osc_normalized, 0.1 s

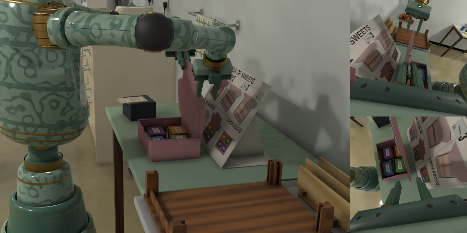R 504 -182 1023, 2 51 -86, 100 -4 0, 40. L 502 57 1060, 0 -86 -51, -100 -1 3, 12. Base. Camera 41 -1600 1412, 24 92 -30, 97 -24 1

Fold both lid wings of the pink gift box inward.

[0.000, 0.000, 0.000, 0.000, 0.000, 0.000, 0.27, -0.005, -0.001, -0.004, -0.009, -0.009, -0.001, 0.78, 0.000, 0.000, 0.000]
